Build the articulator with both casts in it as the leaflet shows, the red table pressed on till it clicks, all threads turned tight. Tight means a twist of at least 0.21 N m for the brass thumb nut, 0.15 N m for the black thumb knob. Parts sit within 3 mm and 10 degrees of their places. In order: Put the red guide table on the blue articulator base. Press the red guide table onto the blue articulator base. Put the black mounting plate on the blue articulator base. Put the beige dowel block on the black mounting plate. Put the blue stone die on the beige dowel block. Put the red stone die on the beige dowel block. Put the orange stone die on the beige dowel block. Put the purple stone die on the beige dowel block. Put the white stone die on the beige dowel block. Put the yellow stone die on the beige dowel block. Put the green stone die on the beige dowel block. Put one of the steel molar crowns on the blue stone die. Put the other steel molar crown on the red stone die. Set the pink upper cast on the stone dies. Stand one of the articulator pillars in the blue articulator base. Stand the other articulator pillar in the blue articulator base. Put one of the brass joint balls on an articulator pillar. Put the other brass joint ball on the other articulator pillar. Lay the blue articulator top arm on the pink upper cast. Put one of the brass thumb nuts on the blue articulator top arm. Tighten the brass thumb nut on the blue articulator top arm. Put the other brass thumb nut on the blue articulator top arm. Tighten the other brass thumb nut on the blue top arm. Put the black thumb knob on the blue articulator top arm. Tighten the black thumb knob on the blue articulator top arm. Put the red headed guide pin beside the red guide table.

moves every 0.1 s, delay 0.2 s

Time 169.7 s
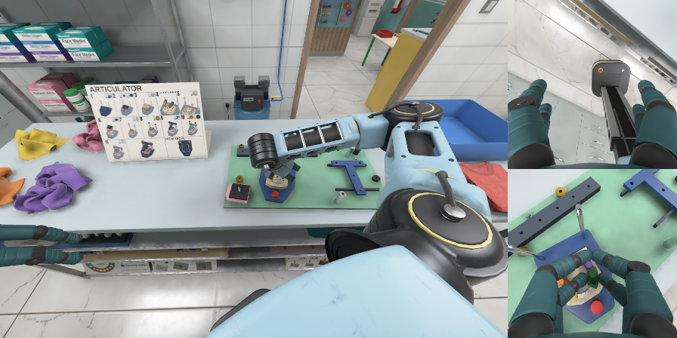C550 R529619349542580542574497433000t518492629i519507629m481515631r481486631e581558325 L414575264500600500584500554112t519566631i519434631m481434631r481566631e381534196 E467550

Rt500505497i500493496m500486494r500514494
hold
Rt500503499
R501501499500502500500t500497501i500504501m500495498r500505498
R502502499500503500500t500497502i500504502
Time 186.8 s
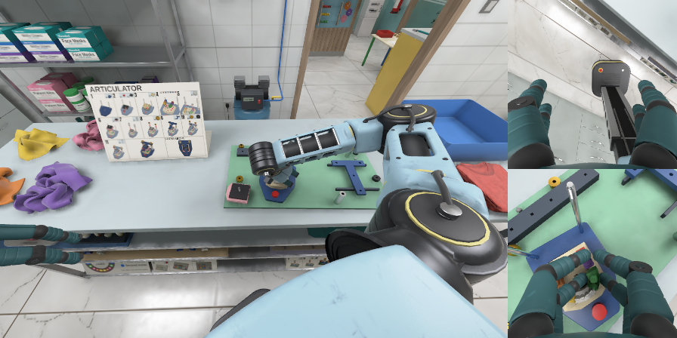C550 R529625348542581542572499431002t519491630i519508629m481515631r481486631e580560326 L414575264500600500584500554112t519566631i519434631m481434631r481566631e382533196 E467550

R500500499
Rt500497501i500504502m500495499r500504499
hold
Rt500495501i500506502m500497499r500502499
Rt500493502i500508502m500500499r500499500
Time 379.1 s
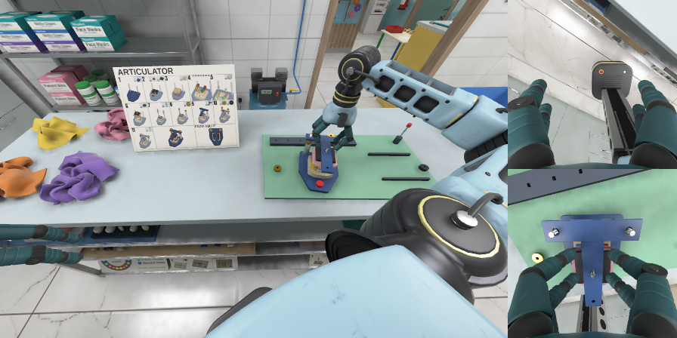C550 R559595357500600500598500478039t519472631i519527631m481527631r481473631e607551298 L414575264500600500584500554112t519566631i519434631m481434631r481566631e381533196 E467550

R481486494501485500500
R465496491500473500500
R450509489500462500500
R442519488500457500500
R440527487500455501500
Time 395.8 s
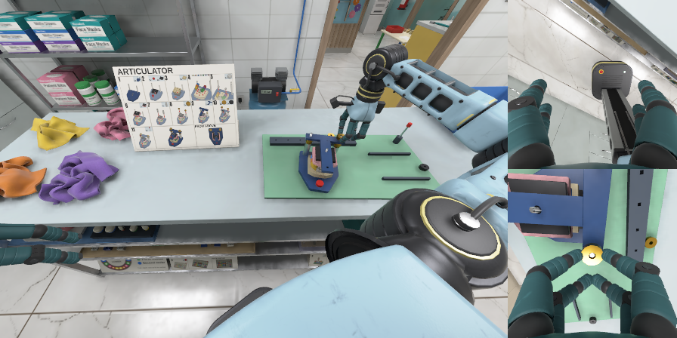C550 R578596364501600500534499594020t518482630i519518631m481506627r481494627e609552294 L414575264500600500584500554112t519566631i519434631m481434631r481566631e381533196 E467550

R490499492500573501500t500509497i500486495m500498499r500502499e500500500
R489499495500573500500i500488496m500499500r500500499e500500502
R488499497500573500500t500508498i500489496m500501500r500499500e499500504
R488499500500573500500t500507498e498499506
R489499502500573500500e497499508
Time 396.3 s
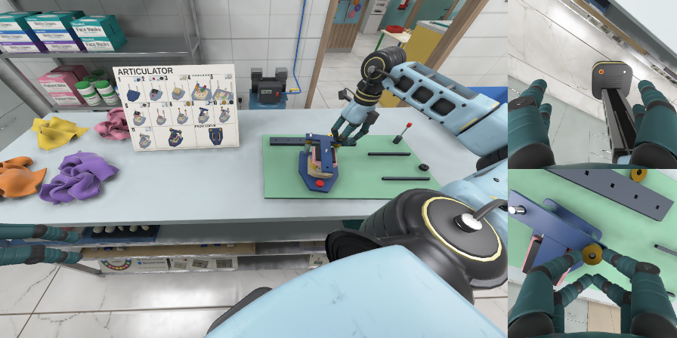C550 R574596361500600500599500514021t518482631i519519631m481507628r481493628e609553294 L414575264500600500584500554112t519566631i519434631m481434631r481566631e381533196 E467550

R490499504500573500500e496499509
R491499506500573500500t501507498e495500509
R493499508501573500500e495500510
R495499509501573500500t501508498i499487496m500498500r500501500
R498499510501573500500
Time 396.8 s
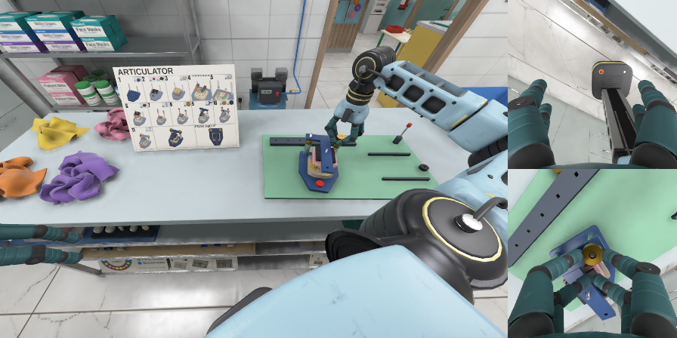C550 R570596363500600500558500418021t518482631i519519631m481508627r481492628e608552298 L414575264500600500584500554112t519566631i519434631m481434631r481566631e381533196 E467550

R500499510500573500500
R503499510500573500500t500507498i499489497m500501500
R505500509500573500500t500506498i499491497m500502500r500499500
R507499507501573500500t500505498i499492497m500504501r500497501
R509499506501573500500t500504499i499493498r500496502
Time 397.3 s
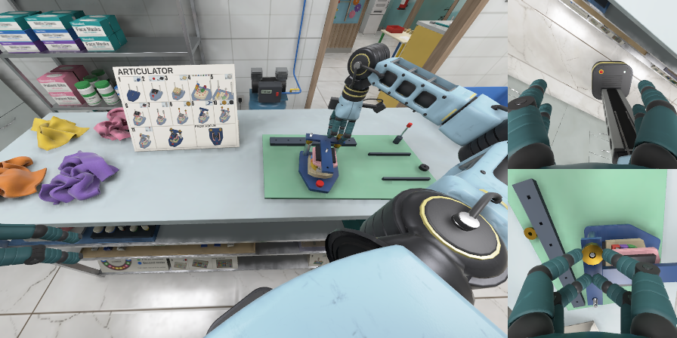C550 R569596367500600500454500411021t519482631i519519631m481507628r481492628e606552301 L414575264500600500584500554112t519566631i519434631m481434631r481566631e381533196 E467550

R510499504500573500500r500497501
R511499502500573500500t500508497i499489496m500498499r500502499
R511500499500573500500t500509497i499488496m500496499r500505498e502503497 Le500499501
R511499496500571500500i499487495m500495498e503504495
R509499495500563500500t500509497i499486495m500495498r500504498
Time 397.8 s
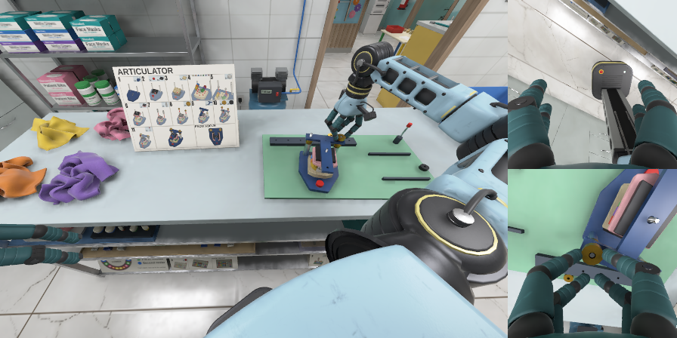C550 R574596370500600500400500500021t519482631i519519631m481510628r481490629e606551301 L414575264500600500584500554112t519566631i519434631m481434631r481566631e381533196 E467550

R507499495500552500500m500497499r500502499
R504499496500533500500t500508498i499487496m500499500r500501500
Ri499488496
Ri499489496r500500501
Rt500507498i499490497m500501500
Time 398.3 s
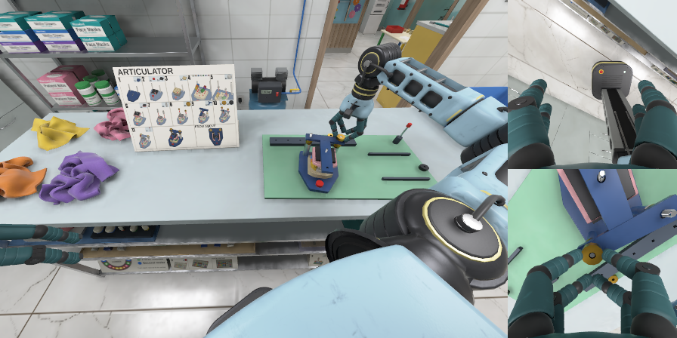C550 R577596369500600500429500570021t518482631i519519631m481507628r481493628e607552299 L414575264500600500584500554112t519566631i519434631m481434631r481566631e381533196 E467550

Ri499491497r500498500
Rt500506499i499492498m500503501r500497501
Rt500503499i500496499m500501500r500499500
Rt500501500i500499500m500499500r500501500
Rt500498500i500502500m500501500r500499500
Rt500496500i500504500m500503500r500497500
Rt500494499i500507499m500511501r500489501
Rt500494499i500505500m500512502r500488502
Rt500498500i500502500m500511502r500489502
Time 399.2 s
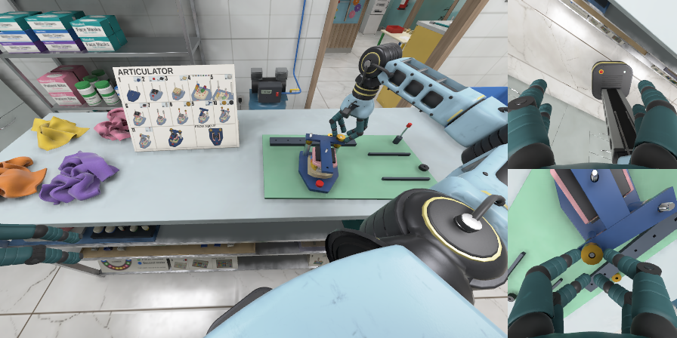C550 R577596369500600500430500571029t518477631i519523631m481511628r481488629e607552299 L414575264500600500584500554112t519566631i519434631m481434631r481566631e381533196 E467550

R500499498m500508502
R499499499500493500500t500502500i500499500
R497499501500479500500r500498500
R494499502500461500500
R491499502501444500500r500499500
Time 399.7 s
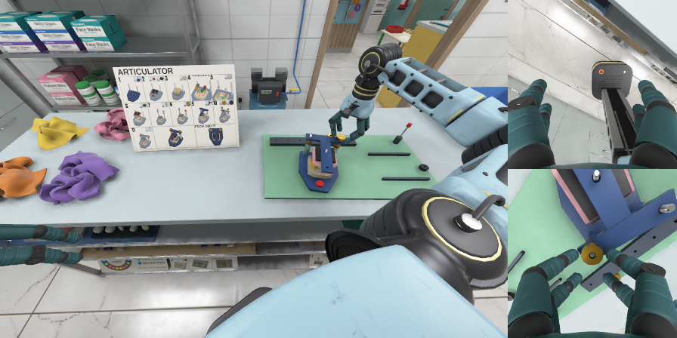C550 R577596369500600500424500565033t518476631i519525631m481523631r481477631e607552299 L414575264500600500584500554112t519566631i519434631m481434631r481566631e381533196 E467550

R489499501501434500500
R489499500501429500500
R489499498500428500500
R489499495500427500500
R490499493500427499500
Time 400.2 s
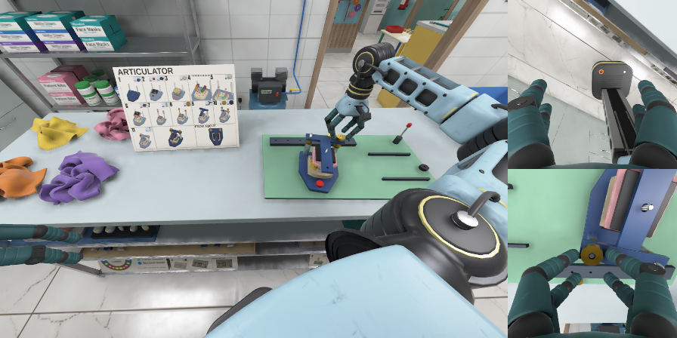C550 R572596370500600500403500477032t518476631i519525631m481523631r481477631e606552301 L414575264500600500584500554112t519566631i519434631m481434631r481566631e381533196 E467550

R492499491501427500500e501503498 Le500500501
R494499489500427500500
R496499488500428500500
R498499487500428500500
R501500487500427500500
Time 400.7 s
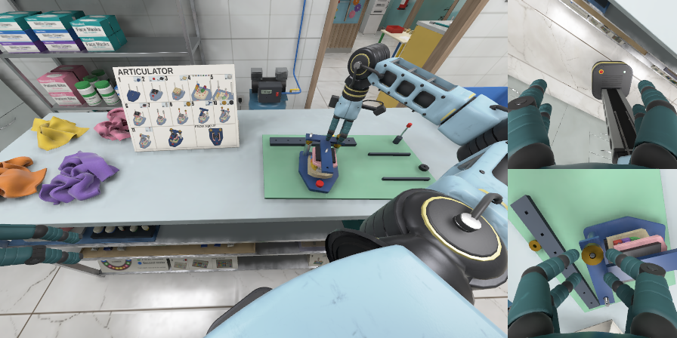C550 R569596366500600500476500403032t518476631i519525631m481523631r481477631e606552300 L414575264500600500584500554112t519566631i519434631m481434631r481566631e381533196 E467550

R503499488500427500500
R506499488500427500500e505502491
R507499490500427500500e505503492
R509499492500427500500e505503492
R510499495500427500500e504501493
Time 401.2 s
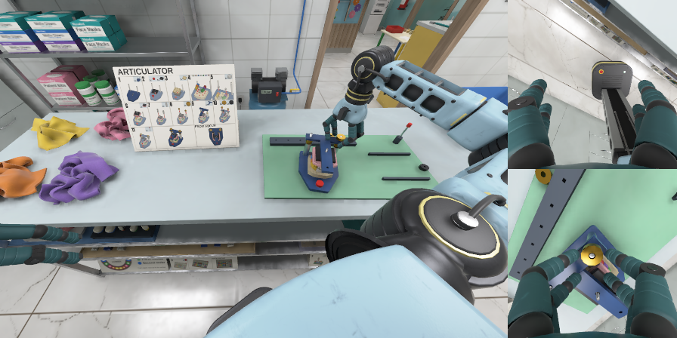C550 R570596362500600500575500433032t518476631i519525631m481523631r481477631e608552296 L414575264500600500584500554112t519566631i519434631m481434631r481566631e381533196 E467550

R512500497500428500500e504500494
R512500499500428500500e502500496
R511499501500427500500e501500498
R510499504500427500500e500500501
R509499506500427500500e499500503
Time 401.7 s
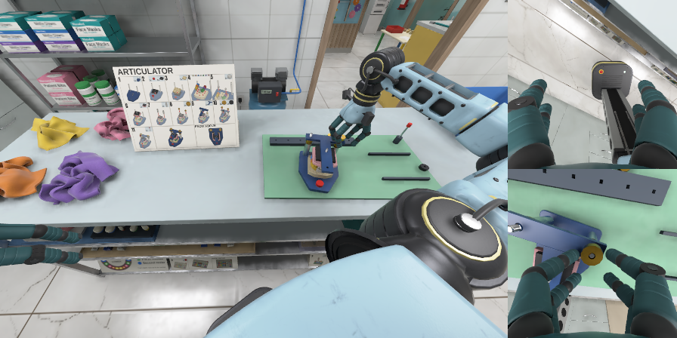C550 R575596361500600500594500535032t518476631i519525631m481523631r481477631e610552293 L414575264500600500584500554112t519566631i519434631m481434631r481566631e381533196 E467550

R507499508500427500500e498500505
R505499509500427500500e498500507
R503499509501432500500e497499508
R501499508501442499500e497499507
R500499505501458499500e497500506
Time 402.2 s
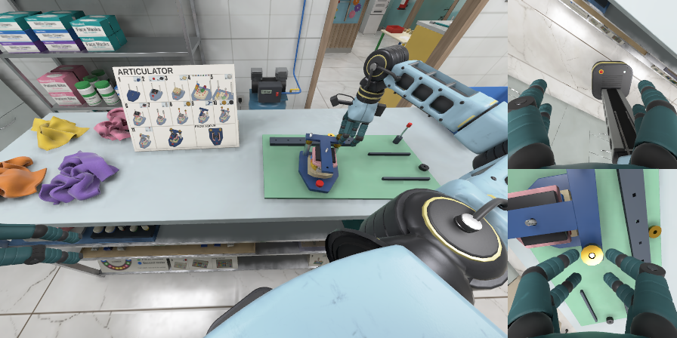C550 R578596365499600500513500599032t518476631i519525631m481523631r481477631e609552295 L414575264500600500584500554112t519566631i519434631m481434631r481566631e381533196 E467550

R499499502500476499500
R499500500500490500500
hold
hold
hold
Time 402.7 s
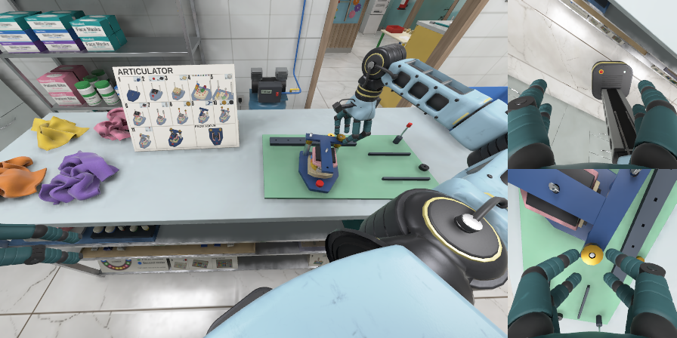C550 R578596366500600500475500597032t518476631i519525631m481523631r481477631e608552297 L414575264500600500584500554112t519566631i519434631m481434631r481566631e381533196 E467550

Rt500505500i500495500m500496500r500504500
hold
Rm500496500r500504500
Rt501500500i500495500m500496500r500504500
Rt500503499i500496499m500496499r500503499
R500499499t500508497i500488496m500490496r500510496
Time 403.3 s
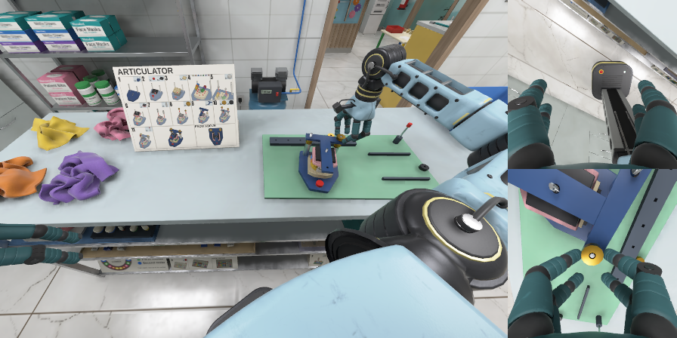C550 R578596366500600500475500597025t518479631i519521631m481519631r481481631e608552297 L414575264500600500584500554112t519566631i519434631m481434631r481566631e381533196 E467550

Rt500513496i500482493m500484494r500516494
Rt500513496i500481493m500485494r500516494
R500498498500503500500t500514496i500481493m500489496
R500498496500515500500t500509497i500487495m500499500r500501500
R500499494500530500500t500506498i500492497m500505502r500495502
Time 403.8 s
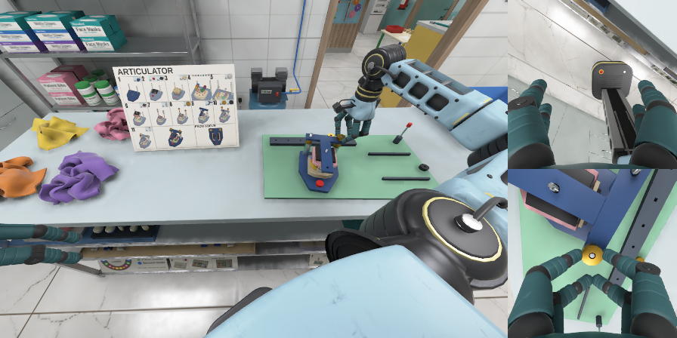C550 R578596366500600500476500597021t519481631i519519631m481506626r481494626e608552297 L414575264500600500584500554112t519566631i519434631m481434631r481566631e381533196 E467550

R499499491500548500500
R498499489500561500500
R496499489500569500500t500507498i500489497m500499500r500500501e503502494
R494499489500572500500t500508498i500487496m500497499r500503499e503502495
R492499491500573500500t500509497i500485495m500494498r500505498e502502497
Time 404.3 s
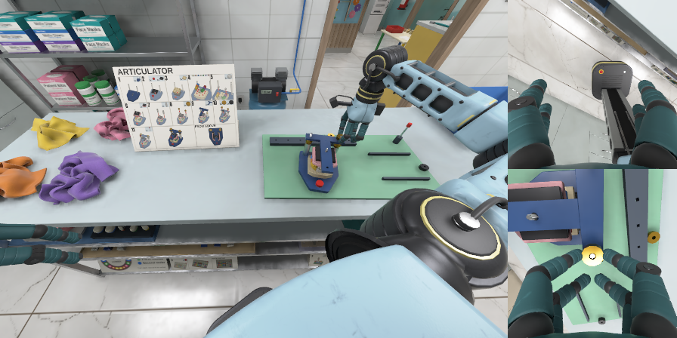C550 R577596363500600500544500590022t519481630i519519631m481510628r481490628e609552294 L414575264500600500584500554112t519566631i519434631m481434631r481566631e381533196 E467550

R491499492500573500500t500511496i500483494m500494497r500506497e502500499
R490499494500573500500t500512496i500481493m500493497r500507497e500500501
R489499496501573500500i500481492e500500503
R488499499501573500500e498499506
R489499502500573500500e497499508
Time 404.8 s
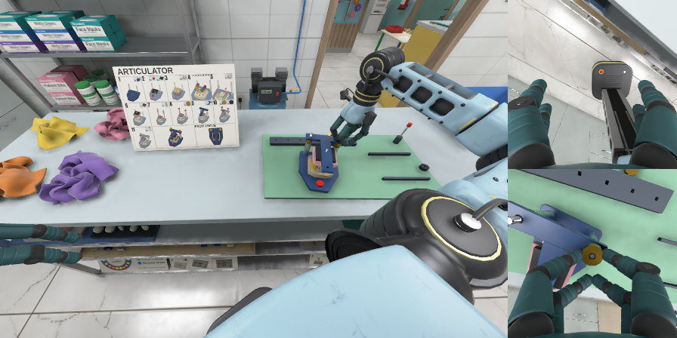C550 R574596361500600500600500503021t518482630i519519631m481506627r481494627e609552294 L414575264500600500584500554112t519566631i519434631m481434631r481566631e381533196 E467550

R490498504500573501500e496499510
R491498506500573500500e495500510
R493499508500573500500e495500510
R495499509500573500500
R497499510501573500500
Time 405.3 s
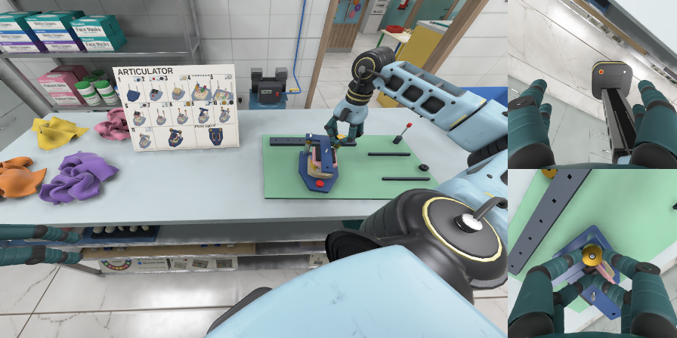C550 R570596363500600500549500413021t518482631i519519631m481506627r481494627e608552297 L414575264500600500584500554112t519566631i519434631m481434631r481566631e381533196 E467550

R499499510501573500500
R502498510500573500500
R504498509500573500500
R507499508500573500500
R508499506500573499500
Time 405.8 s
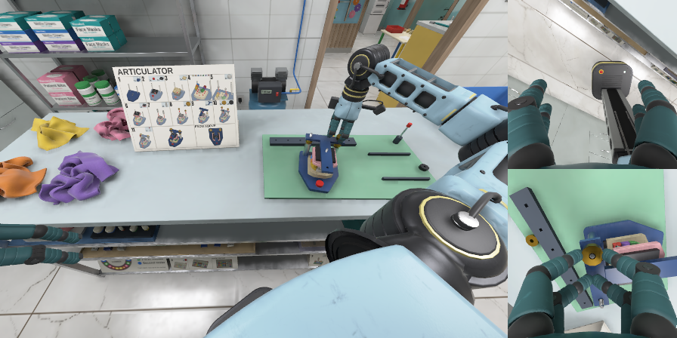C550 R570596368499600500445499417021t518482631i519519631m481506627r481494627e606552301 L414575264500600500584500554112t519566631i519434631m481434631r481566631e381533196 E467550

R510498504500573499500
R511498502500573500500e501503499 Le500499500
R511498499501573500500
R511499497501571500500
R509499495500563500500
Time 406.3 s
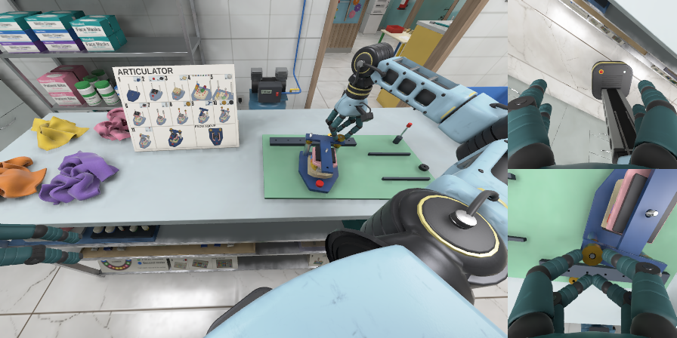C550 R574597370500600500401500511021t518482631i519519631m481506627r481494627e606552301 L414575264500600500584500554112t519566631i519434631m481434631r481566631e381533196 E467550

R507499495500551500500
R504498496500533500500
hold
hold
hold
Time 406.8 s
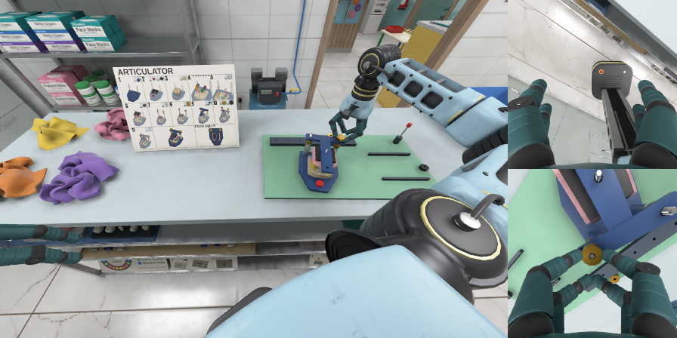C550 R577597369500600500430500571021t518482631i519518631m481506627r481494627e607552299 L414575264500600500584500554112t519566631i519434631m481434631r481566631e381533196 E467550

hold
Rt500509497i500486495m500497498r500504498
Rt500503499i500495498m500499499r500501499
Rt500499500i500501500m500501500r500499500
R500499499t500497500i500503500m500503500r500497500
Rt500495500i500505500m500505501r500495501
hold
Rt500498500i500502500m500507501r500492501
Rm500509502r500491502
R500499499500498500500m500510503r500490503
